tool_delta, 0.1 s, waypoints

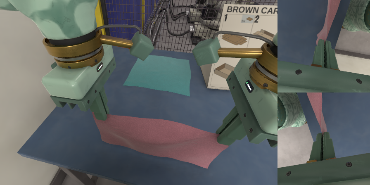R 149 216 117, -6 100 0, 22 1 97, 2. L -73 217 168, 5 100 -2, -23 -1 -97, 2. Base. Head 12 44. Camera 376, 0 70 72, 100 0 0

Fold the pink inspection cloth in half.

R499499501500500500501 L500499499500500500501 E498500
